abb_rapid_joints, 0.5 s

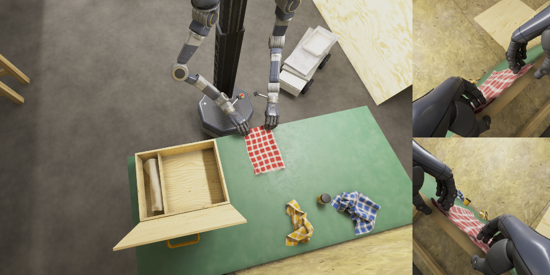R joints 51 43 -129 72 -80 -41 138, 525 -78 847, 62 25 -75, 69 28 66, 31, tips 15 27 124, 21 72 125, 4 74 125, -13 69 122, -28 72 109. L joints 103 6 -123 72 -12 10 16, 526 57 848, 61 -25 -75, -70 28 -66, 25, tips 16 -30 123, 21 -70 125, 4 -71 125, -12 -67 122, -28 -69 109. Torso joints 698. Base. Camera 1002 -435 2060, -38 9 -92, 24 97 0
T_ROB_R: MoveAbsJ [50.9,42.6,-129.1,72.0,-80.1,-41.5,138.2], vmax, fine, tool0;
T_ROB_R: g_MoveTo 31.0;
T_ROB_R: Set_thumb [15.3,26.8,123.8];
T_ROB_R: Set_index [21.2,72.0,125.4];
T_ROB_R: Set_middle [4.3,73.7,125.3];
T_ROB_R: Set_ring [-12.6,69.3,121.6];
T_ROB_R: Set_little [-27.6,71.6,109.3];
T_ROB_L: MoveAbsJ [102.6,6.3,-123.4,71.8,-11.6,10.3,16.5], vmax, fine, tool0;
T_ROB_L: g_MoveTo 24.7;
T_ROB_L: Set_thumb [15.8,-30.4,123.0];
T_ROB_L: Set_index [21.0,-69.7,124.7];
T_ROB_L: Set_middle [3.9,-70.5,124.7];
T_ROB_L: Set_ring [-12.5,-67.1,121.6];
T_ROB_L: Set_little [-27.6,-69.1,108.9];
Set_torso [698.4];
Set_base [0.0,0.0,0.0];

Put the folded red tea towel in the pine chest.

T_ROB_R: MoveAbsJ [50.8,41.9,-130.3,70.9,-83.4,-44.4,141.3], vmax, fine, tool0;
T_ROB_R: g_MoveTo 21.2;
T_ROB_R: Set_thumb [15.2,33.6,123.1];
T_ROB_R: Set_index [21.3,64.8,124.7];
T_ROB_R: Set_middle [4.3,67.9,124.7];
T_ROB_R: Set_ring [-12.6,64.3,121.5];
T_ROB_R: Set_little [-27.6,66.3,109.2];
T_ROB_L: MoveAbsJ [108.0,6.4,-129.0,70.6,-6.6,14.5,11.4], vmax, fine, tool0;
T_ROB_L: g_MoveTo 19.3;
T_ROB_L: Set_thumb [15.1,-33.6,123.4];
T_ROB_L: Set_index [20.9,-65.3,125.3];
T_ROB_L: Set_middle [3.9,-67.1,124.7];
T_ROB_L: Set_ring [-12.5,-63.3,121.6];
T_ROB_L: Set_little [-27.7,-64.5,108.9];
Set_base [0.1,0.0,0.0];
